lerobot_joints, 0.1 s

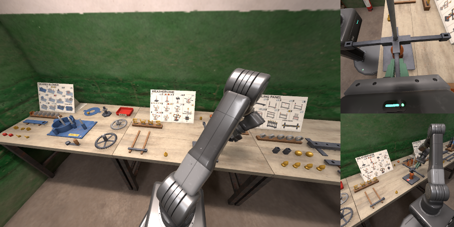R joints 40 49 73 29 89 38, 441 -250 152, -4 66 -75, 100 7 0, 11. Torso joints 421. Base. Head 7 38. Camera -82 9 736, 79 10 -61, 12 -99 0
{"j1.pos": 39.6, "j2.pos": 49.1, "j3.pos": 73.2, "j4.pos": 28.8, "j5.pos": 89.1, "j6.pos": 37.9, "grip.pos": 10, "t1.pos": 421.4, "forward.pos": 0.0, "left.pos": 0.0, "turn_left.pos": 0.0, "pan.pos": 7.1, "tilt.pos": 37.5}

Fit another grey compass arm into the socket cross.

{"j1.pos": 39.6, "j2.pos": 49.1, "j3.pos": 73.2, "j4.pos": 28.8, "j5.pos": 89.2, "j6.pos": 37.9, "grip.pos": 28, "t1.pos": 421.5, "forward.pos": 0.0, "left.pos": 0.0, "turn_left.pos": 0.0, "pan.pos": 7.0, "tilt.pos": 37.6}
